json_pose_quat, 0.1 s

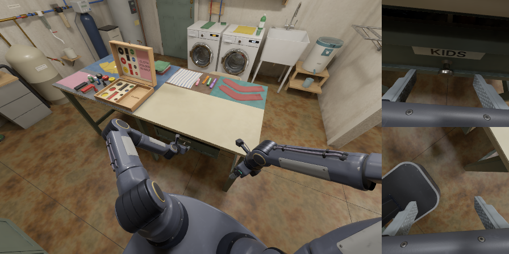R 368 -71 943, 9 14 -99, 86 -50 1, 90. L 520 312 694, 71 0 -71, 0 -100 0, 90. Base. Head 24 50. Camera 43 33 1564, 59 26 -77, 41 -91 0
{"right": {"position": [0.368, -0.071, 0.943], "rotation": [0.038, -0.864, -0.496, -0.073], "gripper": 0.090}, "left": {"position": [0.520, 0.312, 0.694], "rotation": [0.001, -0.923, -0.001, -0.384], "gripper": 0.090}, "base": [0.000, 0.000, 0.000], "head": [0.421, 0.872]}

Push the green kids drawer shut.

{"left": {"position": [0.491, 0.312, 0.708], "rotation": [0.001, -0.924, -0.001, -0.384]}}
